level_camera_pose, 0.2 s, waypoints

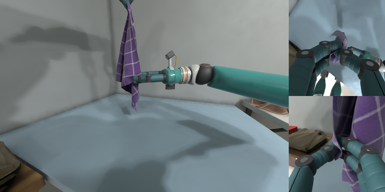R -25 27 338, -100 6 -6, -6 0 100, 0, tips 0 -2 145, 12 2 146, -12 2 147. L -58 -222 391, -15 95 26, 96 7 29, 0, tips 0 2 145, 12 0 146, -12 -3 148. Base. Head -5 15. Camera 185, 0 26 97, 100 0 0
R494507335400506494494500600000t500500500i500500500m500500500 L485445348485595526596507529000t500500500i500500500m500500500 B500500500 E500500

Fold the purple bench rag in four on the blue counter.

Rt500527481i500479488m500478487 L485444348485595526596508528000t500473481i500520487m500525485 E499500
